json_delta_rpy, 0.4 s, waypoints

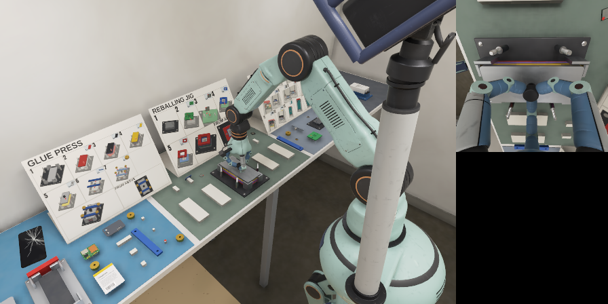R 481 -62 49, -2 0 -100, 79 -61 -2, 18, tips 0 -19 132, 14 7 132, -14 7 132. Base. Camera -95 710 839, 51 -62 -59, -78 -63 -1

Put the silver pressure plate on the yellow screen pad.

{"arm": {"position": {"x": 0.4, "y": 0.1, "z": 0.2}, "rotation": {"roll": -0.1, "pitch": 0.0, "yaw": 0.0}, "grip": 0.19, "thumb": {"thumb_x": 0.0, "thumb_y": -6.1, "thumb_z": 0.4}, "index": {"index_x": 4.8, "index_y": 2.4, "index_z": 0.4}, "middle": {"middle_x": -5.0, "middle_y": 2.4, "middle_z": 0.7}}, "base": {"forward": -0.1, "left": 0.1, "turn_left": 0.0}}
